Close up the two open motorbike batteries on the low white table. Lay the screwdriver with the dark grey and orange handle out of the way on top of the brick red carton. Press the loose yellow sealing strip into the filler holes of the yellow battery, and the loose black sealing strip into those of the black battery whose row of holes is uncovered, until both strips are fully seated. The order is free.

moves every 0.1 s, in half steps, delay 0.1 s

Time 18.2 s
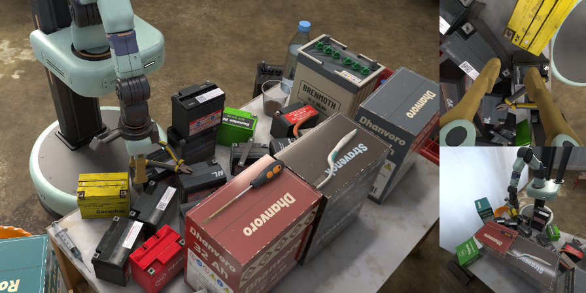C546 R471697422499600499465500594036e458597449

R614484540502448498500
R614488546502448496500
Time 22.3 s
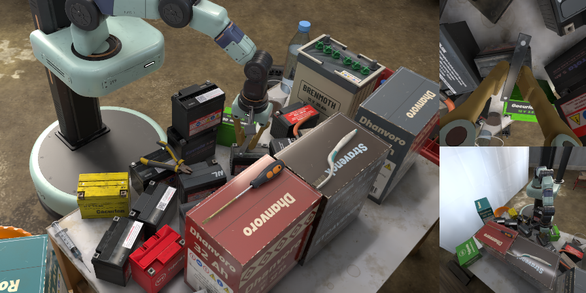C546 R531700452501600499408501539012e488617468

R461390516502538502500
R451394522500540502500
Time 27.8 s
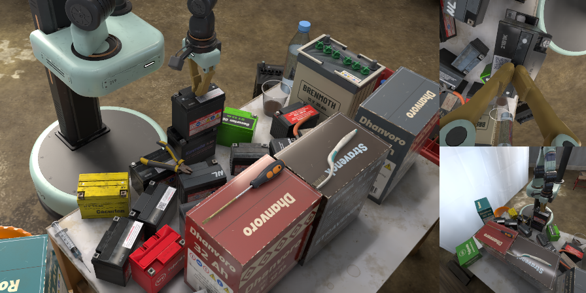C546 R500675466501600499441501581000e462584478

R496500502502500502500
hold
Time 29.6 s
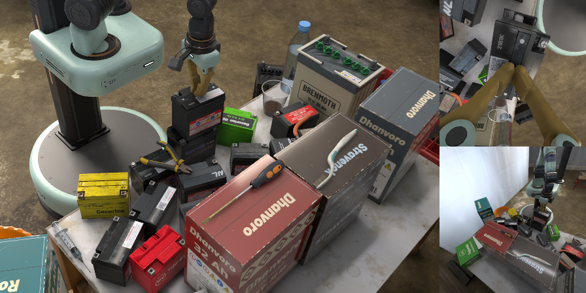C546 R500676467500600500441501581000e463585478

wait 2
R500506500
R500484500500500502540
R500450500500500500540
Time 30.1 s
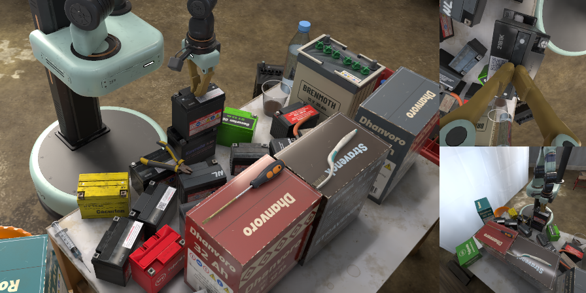C546 R500676467500600500441500581000e462585478

R500420500500500500540
R500404500500500500540
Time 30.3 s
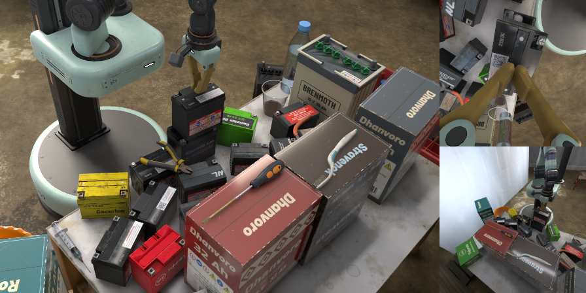C546 R500671467500600500441500581000e460584479

R502398500500500500540
R500416500500500500540
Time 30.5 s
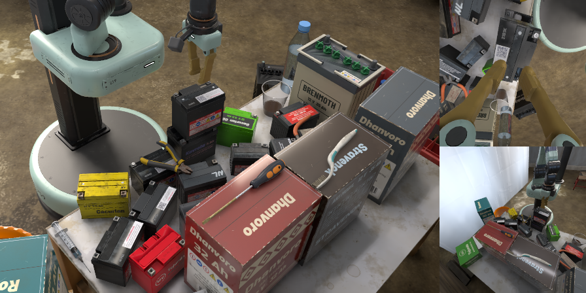C546 R500661467500600500441500581034e455582481

R500442500500500502540
R500470500500500502540
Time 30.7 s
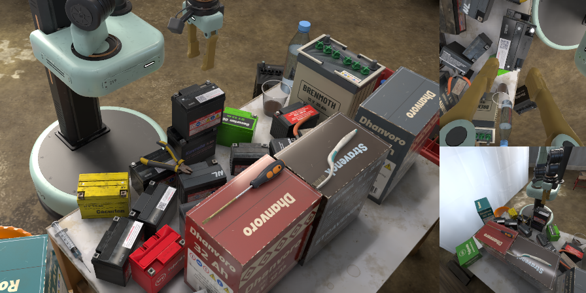C546 R500651467501600499441501581040e452581482

R500490500500500500540
R498498500500500500531
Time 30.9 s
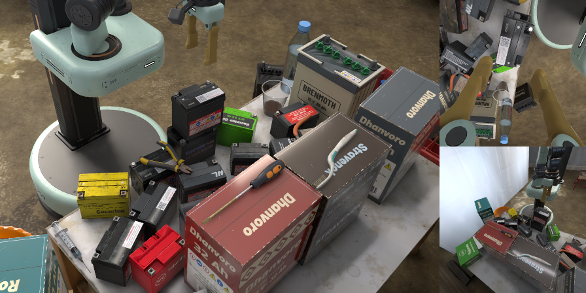C546 R500648467500600499441500581069e452581482

hold
R500500500
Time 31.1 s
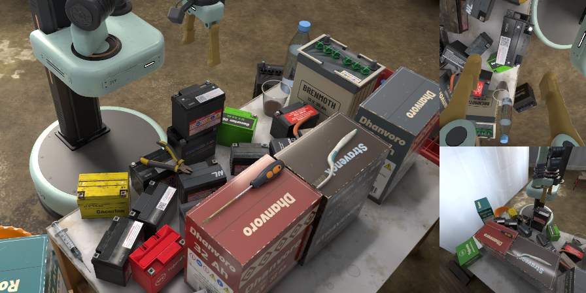C546 R500648467500600499441500581085e452580482

hold
hold
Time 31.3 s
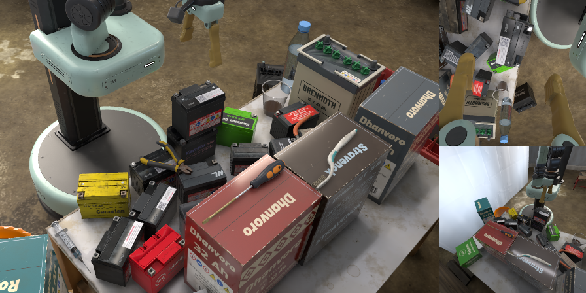C546 R500648467500600499441500581100e452580482

hold
hold
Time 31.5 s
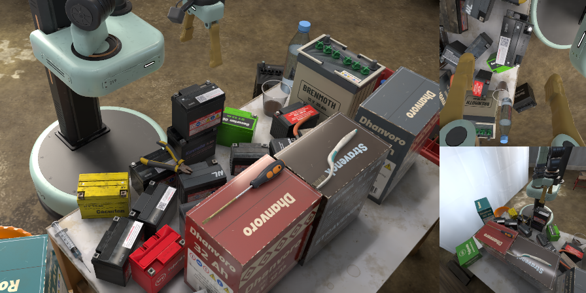C546 R500648467500600499441500581100e452581482

hold
hold
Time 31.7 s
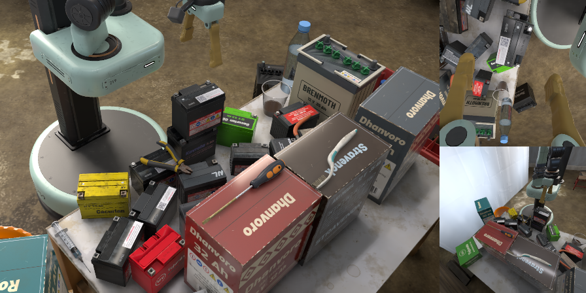C546 R500648467500600499441500581100e452581482

hold
hold
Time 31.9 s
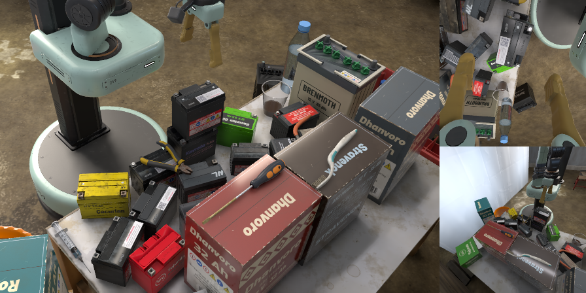C546 R500648467500600499441500581100e452581482

done
